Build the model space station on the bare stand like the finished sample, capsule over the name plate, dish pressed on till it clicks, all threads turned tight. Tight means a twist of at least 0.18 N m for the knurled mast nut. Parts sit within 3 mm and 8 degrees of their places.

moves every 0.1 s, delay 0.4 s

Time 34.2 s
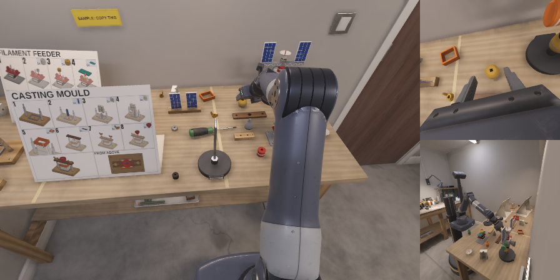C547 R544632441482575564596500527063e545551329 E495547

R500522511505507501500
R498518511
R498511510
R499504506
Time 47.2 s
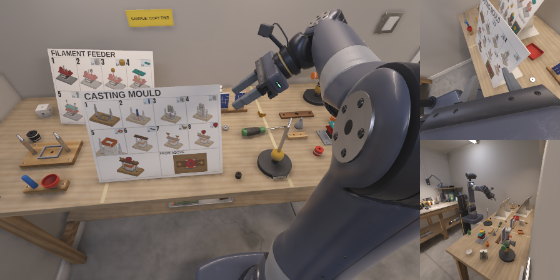C547 R519575359427569505507500600055e541523276 E495547

R501500500 B506571499
B505570499
B505567499
B505563498
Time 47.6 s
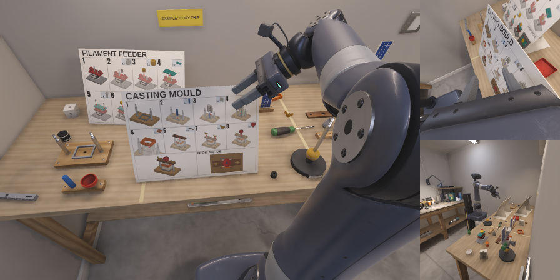C547 R519575359427569505507500600055e538523276 E495547

B505560498
B504554499
B503550500
B503544500
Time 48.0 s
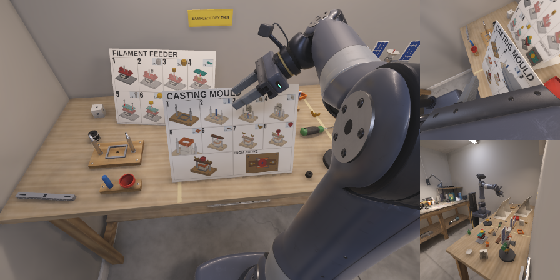C547 R519575359427569505507500600055e541523276 E495547

B503538499
B503533499
B502526499
B501519500
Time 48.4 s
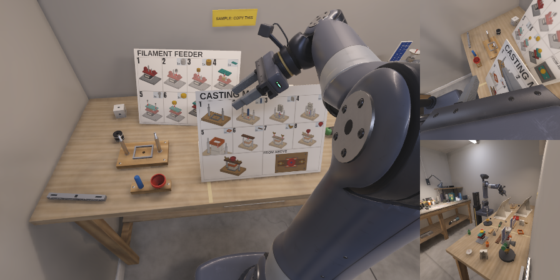C547 R519575359428569505507500600055e540523276 E495547

B501512500
hold
hold
hold
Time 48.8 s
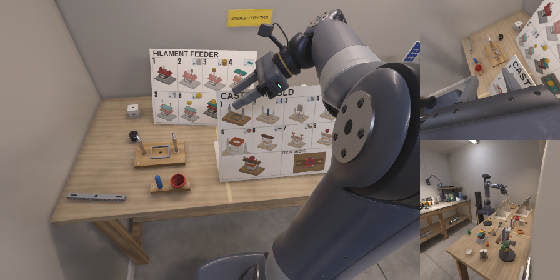C547 R519575359428569505507500600055e542523276 E495547

hold
hold
R491496504503502499500
R479491508507504498500
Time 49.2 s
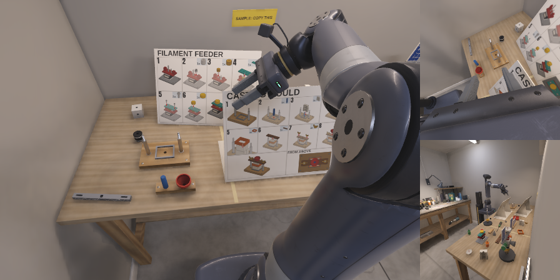C547 R519575359427569505507500600055e541523276 E495547

R466486513511505498500
R458485519512506499500
R454490525510506500500
R455499528507504501500
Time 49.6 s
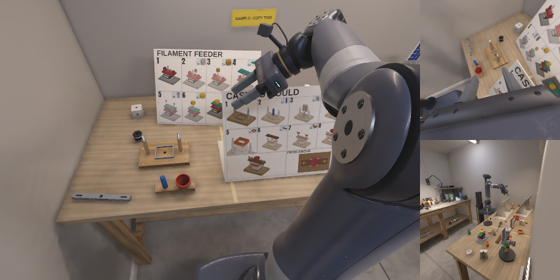C547 R516574360428569508509497600055e540522273 E495547

R458512530
R463523530499500501500
R465531529496499501500
R466534526496499501500
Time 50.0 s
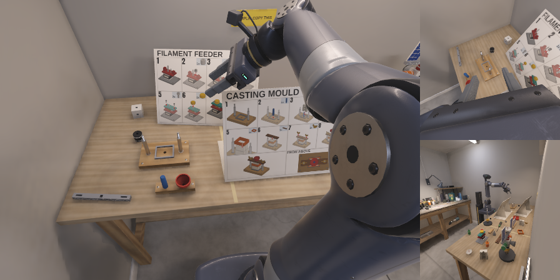C547 R499570369431568524516482597055e538522273 E495547

R466536522496499500500
R466537519496498500500
R466538517496498499500
R466540514496499499500
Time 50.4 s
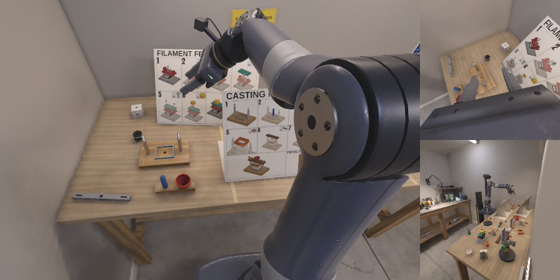C547 R482580382430568522515485598055e534526289 E495547

R465540511496499499500
R465541508496499499500
R466541506497498499500
R467541504497498499500
